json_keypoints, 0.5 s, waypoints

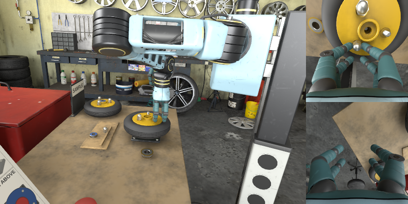R 445 -166 171, 0 0 -100, 3 100 0, 58, tips 18 -37 131, 19 37 131, -19 37 131, -19 -37 131. L 297 101 97, 1 0 -100, 50 -86 1, 16, tips 18 16 131, 19 -16 131, -19 -15 131, -19 16 131. Base. Camera -8 779 426, 42 -84 -34, -89 -46 5
{"right": {"points": [444.9, -167.0, 290.6, 443.8, -205.5, 170.5, 446.3, -127.5, 170.8], "thumb": [18.2, -36.9, 131.0], "index": [18.6, 37.4, 131.0], "middle": [-18.6, 37.2, 131.0], "ring": [-18.6, -36.9, 130.8]}, "left": {"points": [296.2, 101.5, 216.8, 305.8, 85.7, 96.9, 287.9, 116.5, 96.7], "thumb": [18.1, 15.7, 131.2], "index": [18.6, -16.2, 130.8], "middle": [-18.6, -14.9, 130.9], "ring": [-18.6, 15.5, 130.8]}, "base": [0.0, 0.0, 0.000]}

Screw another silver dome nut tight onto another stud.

{"right": {"points": [444.9, -166.9, 290.6, 443.8, -205.7, 170.5, 446.3, -127.4, 170.8], "thumb": [18.6, -37.7, 130.5], "index": [18.6, 37.8, 130.9], "middle": [-18.6, 37.7, 131.0], "ring": [-18.6, -37.6, 130.8]}, "left": {"points": [294.9, 108.7, 216.4, 296.8, 98.5, 96.4, 293.5, 118.2, 96.4], "thumb": [18.8, -6.2, 120.5], "index": [18.6, 13.6, 115.3], "middle": [-18.6, 15.0, 114.9], "ring": [-18.6, -13.7, 114.8]}, "base": [0.1, 0.0, 0.000]}
